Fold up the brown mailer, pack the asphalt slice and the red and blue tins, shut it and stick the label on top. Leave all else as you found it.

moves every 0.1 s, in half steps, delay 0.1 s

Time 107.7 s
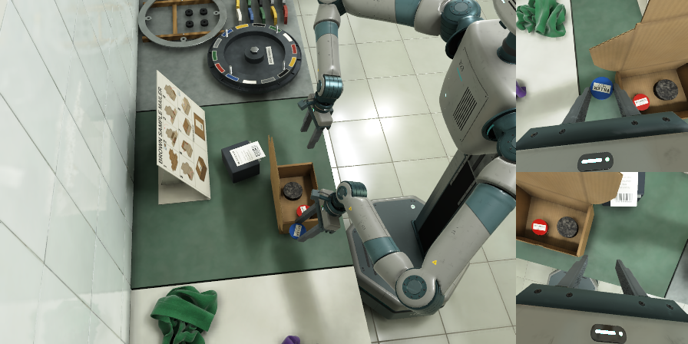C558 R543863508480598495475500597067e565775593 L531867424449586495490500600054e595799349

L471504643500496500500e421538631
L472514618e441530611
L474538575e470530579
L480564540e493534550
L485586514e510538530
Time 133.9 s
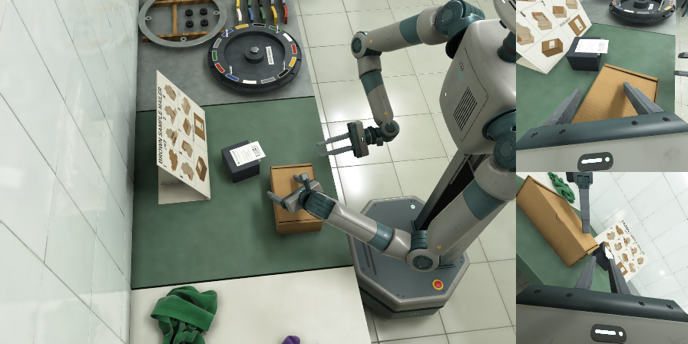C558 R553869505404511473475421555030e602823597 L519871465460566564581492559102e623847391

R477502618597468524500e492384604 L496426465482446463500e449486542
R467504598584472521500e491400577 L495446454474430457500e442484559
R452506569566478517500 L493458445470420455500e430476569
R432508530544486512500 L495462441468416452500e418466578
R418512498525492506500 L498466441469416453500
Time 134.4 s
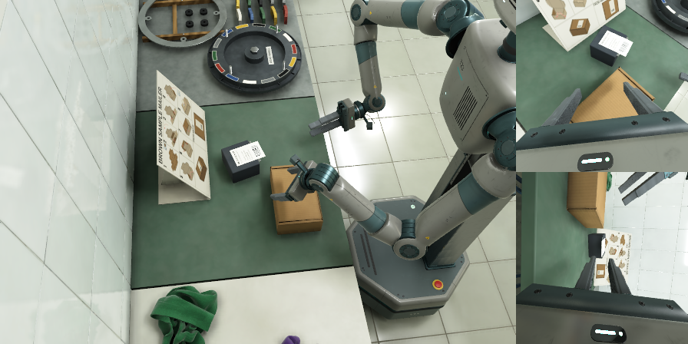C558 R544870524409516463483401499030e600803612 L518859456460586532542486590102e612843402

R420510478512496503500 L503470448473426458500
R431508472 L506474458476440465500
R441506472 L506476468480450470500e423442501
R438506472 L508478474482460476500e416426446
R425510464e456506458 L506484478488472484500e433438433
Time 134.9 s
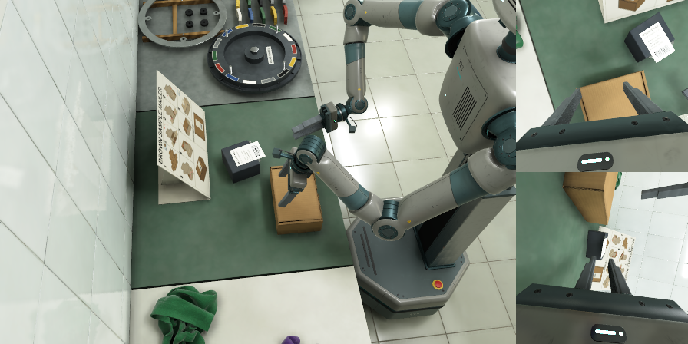C558 R529873520409517462484401493030e593804607 L518854448475597501497498600102e596833408

R410512458e449506451 L505494484e462462456
R401512453e446508443
R411510460e454506450
R442506474
hold
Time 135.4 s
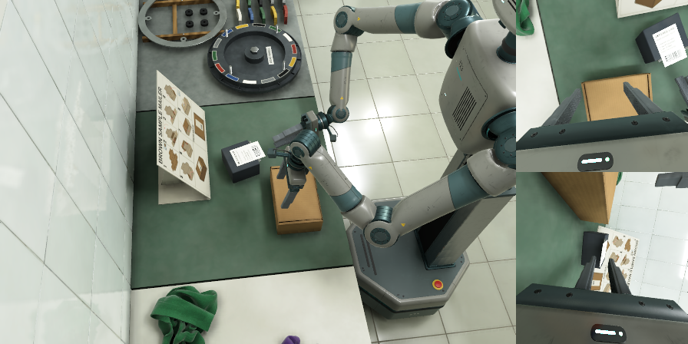C558 R512875512409517462484401493030e585805599 L518854446479598497490501600102e591828402

hold
hold
hold
R502498499
hold
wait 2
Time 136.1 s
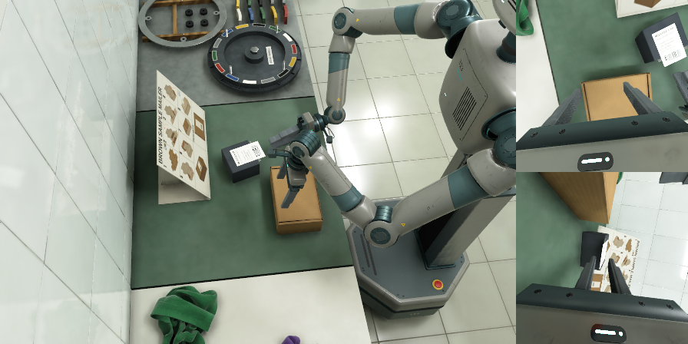C558 R510876511409517462484402493030e583805597 L518854446479598498491500600102e591828403

L503500498
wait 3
R484502489
R467504483
R455506477
R456506478
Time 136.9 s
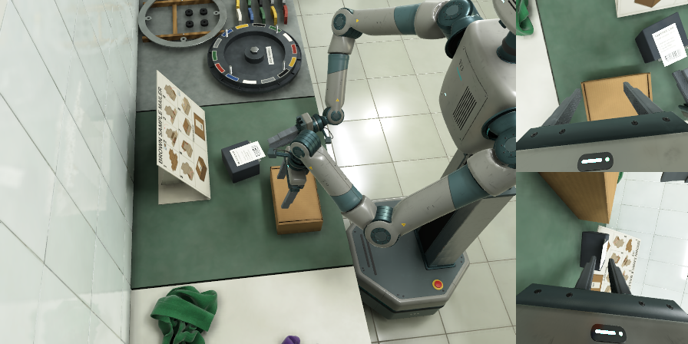C558 R506876510409517462484401493030e581806594 L518854446479598498491501600102e591829402

R460504480
R467502483e479500473
R477500487
hold
hold
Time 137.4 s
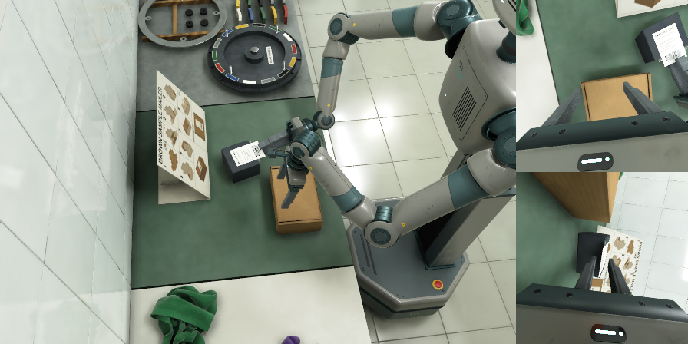C558 R499877506409517462484401493030e578806590 L518854446479598498491501600102e591829402

hold
hold
R503498498500500500470 L502498499500500500460
L502498499500500500460
L502498499500500500460
R502502499 L502498499500500500460
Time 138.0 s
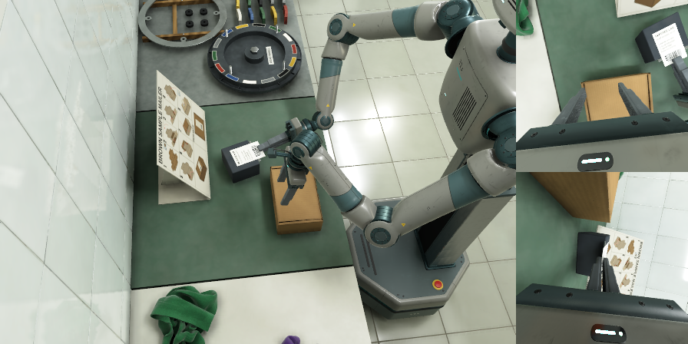C558 R498877506409517462485401494000e578806590 L518854446479598497491501600054e591828403

L500498497
hold
hold
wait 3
R512502503
R529498511
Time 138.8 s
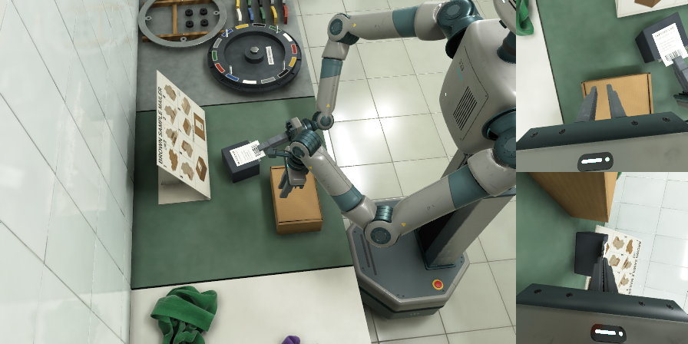C558 R498877506409516462485401494000e578807590 L518854446479598497491501600023e591828403

R543490517
R557482522
R553458520
R544428512e507458542
R541418491500502500500e500462530
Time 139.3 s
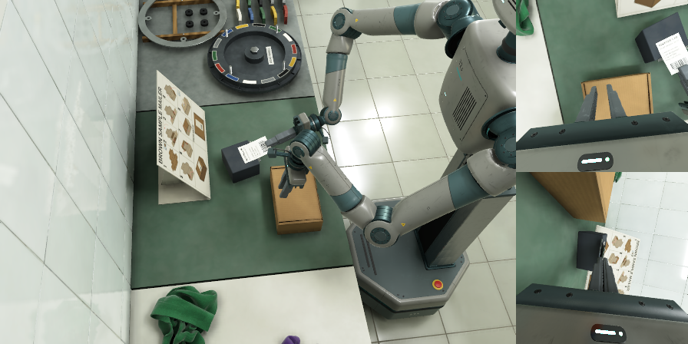C558 R507871510409517462484402493000e582803598 L518853447479598497491501600023e591828403

R548428463500508500500e492486503
R559454429500514500500e486528463
R571474398500520500500e481564419
R579490379500522500500e482590385 L499508516
R584498370500524500500e489604360 L495530546
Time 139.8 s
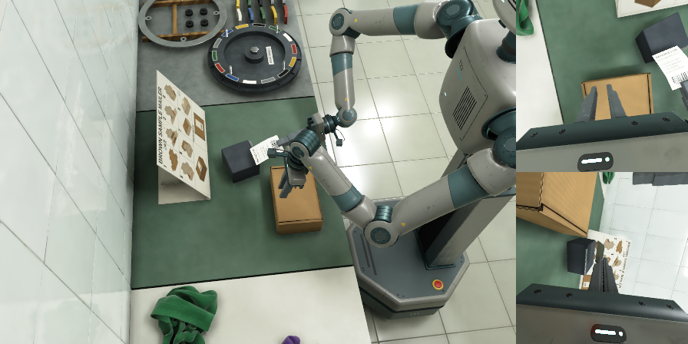C558 R519862496406518471483402495000e580808589 L518854447479598497490501600023e591828403

R586500369501526502500e499608344 L488550577
R586500369501526502500e511604333 L486560594
R580502381500524500500e520592339 L488548583501500502500
R569510399498520501500e525574362 L495530552
R552524430498514501500
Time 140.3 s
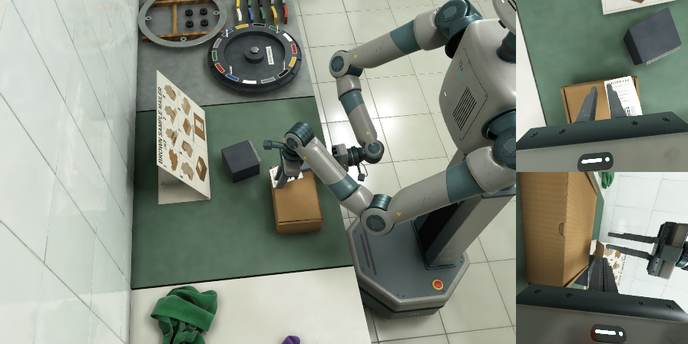C558 R535862470402518487482402498000e581829558 L515864462480598497490501600023e591829414

R536540458
R522550483500504500500
R515548496
R510534500
R506518501
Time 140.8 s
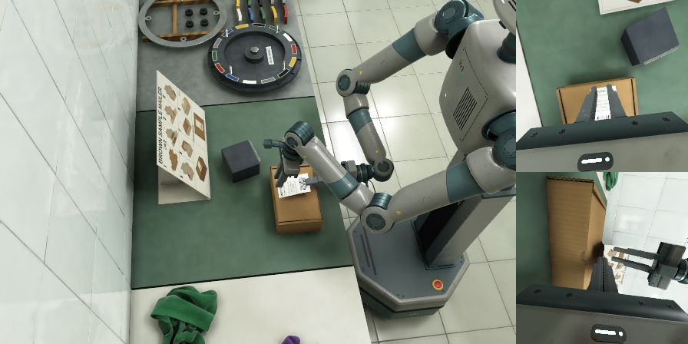C558 R540871465402517491483402499000e587835550 L515864463479598498491500600023e591829415

R504506499
hold
hold
hold
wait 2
L501496502
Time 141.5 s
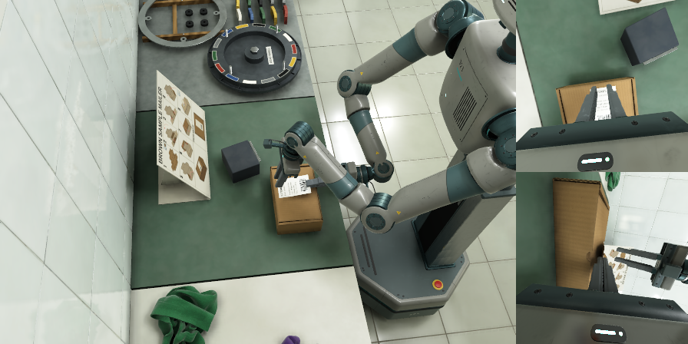C558 R540872465402518491482402499000e587836550 L515864463479598498491500600023e591829414

hold
hold
L504526502
L504552502502502499500
L506562501
L503550500
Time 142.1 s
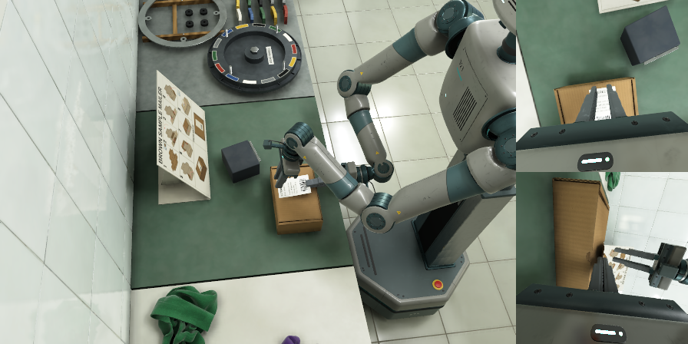C558 R540872465402518491482402499000e587836550 L515869463480598498491500600023e593831415

L503536500
L503528500
hold
L502508499
hold
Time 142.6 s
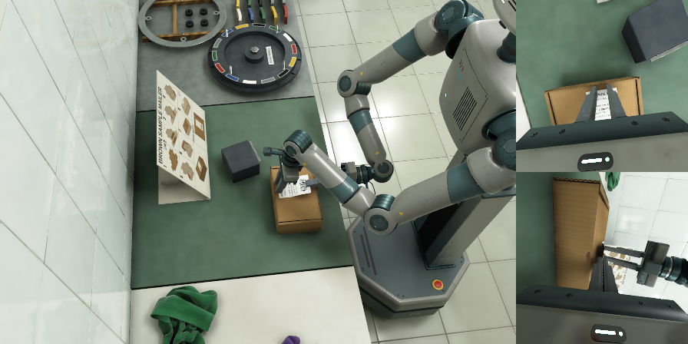C558 R540872465402518491483402499000e587835550 L516876464480598499491500600023e594832415

hold
R503496500500500500514
R503492500
R501490502
R504492502
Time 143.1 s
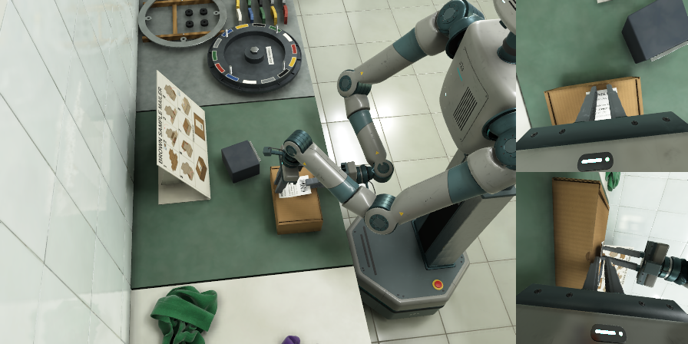C558 R541872465402518491482402498014e587835550 L516876464480598499491500600023e594832415

R520494503
R544496504
R570496506e555534513
R584496508e581548521
R576504507e584548521
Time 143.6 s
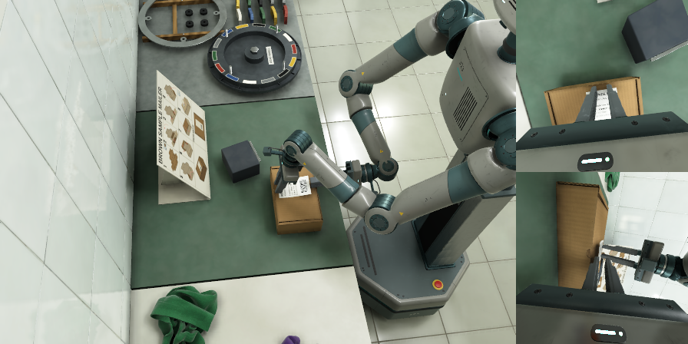C558 R548871466402518491482402498014e594840552 L516876464480598499491500600023e594832415

R552514505e569536515
R524544502e556528507
R506572501501500502500
R494574499
R487556500
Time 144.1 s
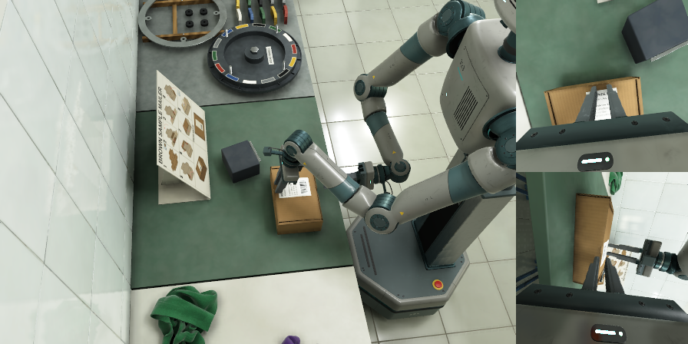C558 R556879467402517491483402498014e606846553 L516876464480598499491500600023e594832415

R478532497
R471514495 L504506499
R475504497 L521506501
L541506501
L559506505
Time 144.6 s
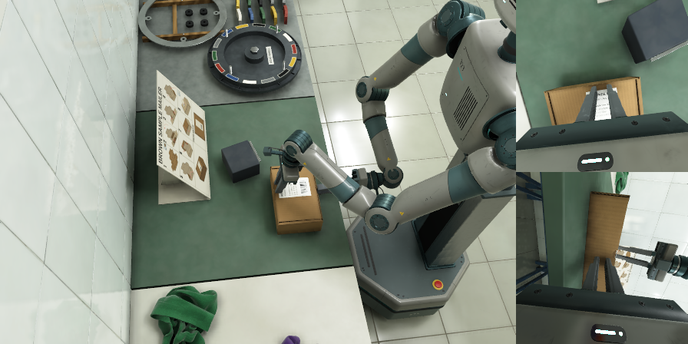C558 R551885467402517491483401498014e606846552 L516876464479598499491500600024e596833414

L569506505
L570506506
L568506506
L568506506
R499498498 L566506505
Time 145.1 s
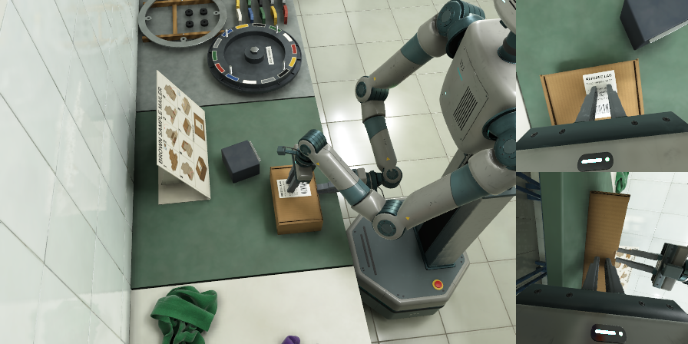C558 R551884467402517491483401498014e606846552 L529876465478598499492500600023e604839412

L568508506
L565508506
L549506505
L530506502
hold
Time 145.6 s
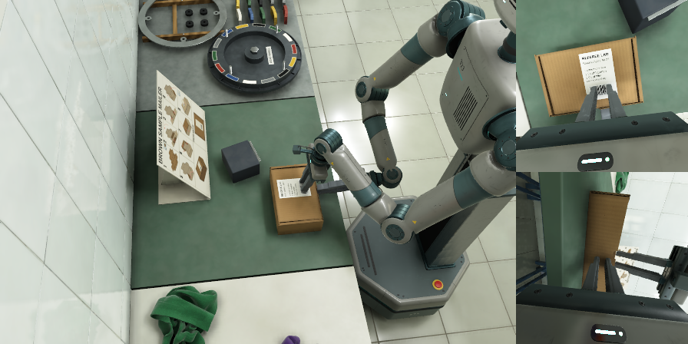C558 R551884467402517491483402498014e606846552 L540877466478597498492500600023e610843411

hold
hold
R533488523500498500540 L506466498500498497536e483490498
R562476548500498497540 L506430488e459476483
R562462578501498494540 L502412466e439456441
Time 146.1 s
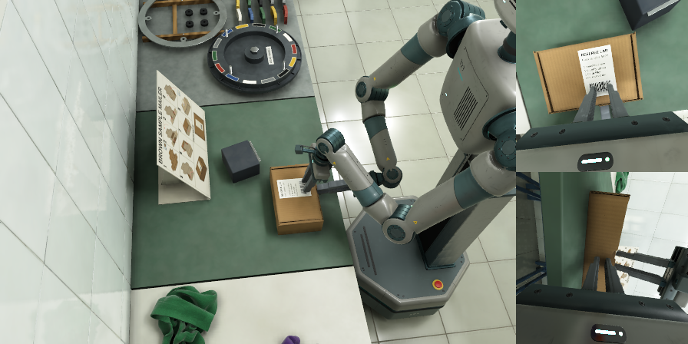C558 R553884468402518490483402498032e607846555 L541875465479598499491500600058e608842411

R537454595501500489513 L504424439e439448403
R501446613502500486500e480448619 L504444404e458448373
R479440624503500480500e473432632 L504456376e473442349
R468436633501500479500e470414642 L504462361e484430331
R468434636503502478500e478404643 L505464355e488412320
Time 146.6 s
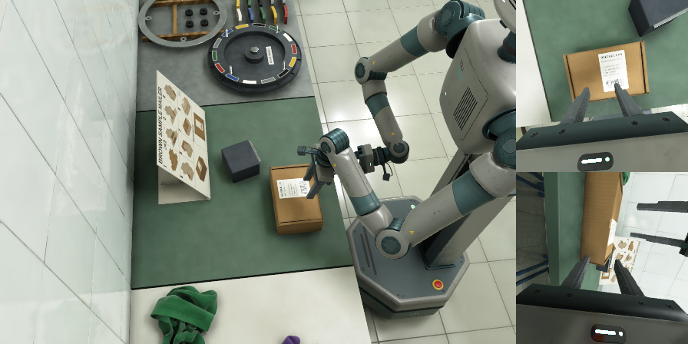C558 R557874490405528490472404497060e604835580 L541861449479598498491500600059e600831385

R469434637503502478500e484392641 L506462354e497396318
R471436630504502479500e493386632 L506462354e507384321
R481452593502500486500e497414595 L506462354e521376333
R491474550 L507464361e534396360
L506474400e532432410
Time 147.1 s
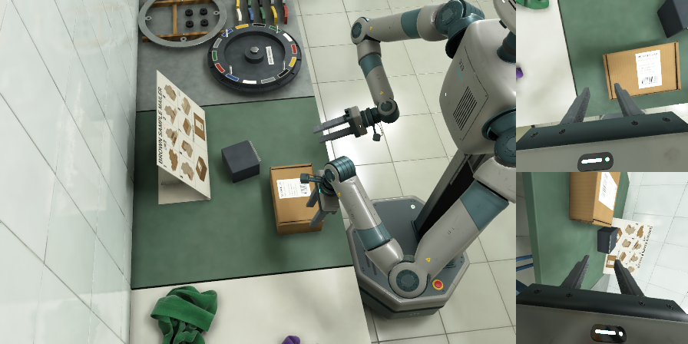C558 R551862515410542491458409495060e603816604 L541854419479598498491500600059e602808350

L503486445
hold
hold
hold
L503498500
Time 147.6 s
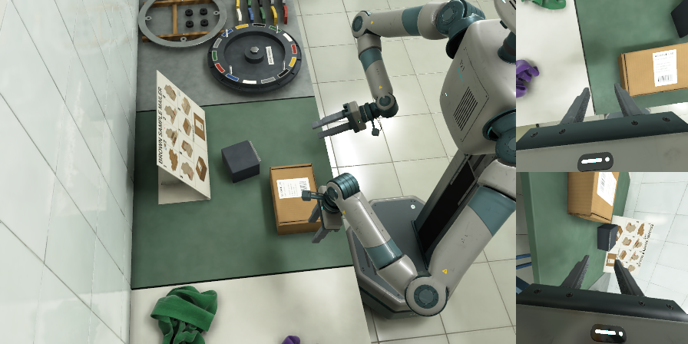C558 R551861516410542491458409495060e603816604 L541852410480598499491500600059e605804344

hold
hold
L504498499
hold
hold
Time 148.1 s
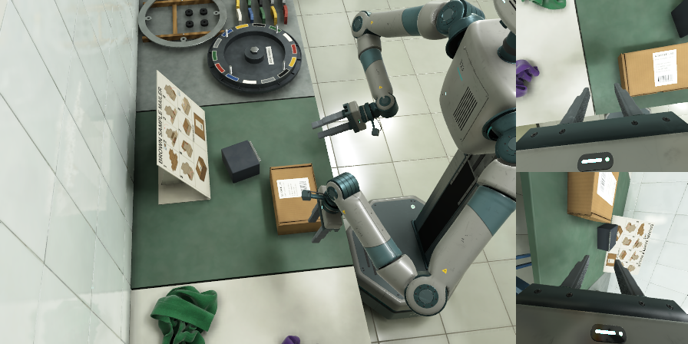C558 R551861516410542491458409495060e603816604 L542852410480598498491500600059e605804344

hold
hold
hold
hold
hold
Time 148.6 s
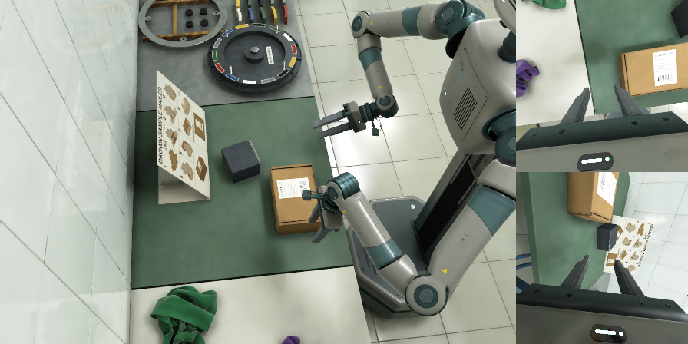C558 R551861516410542491458409495060e603816604 L542851410480598498491500600059e605804344

done
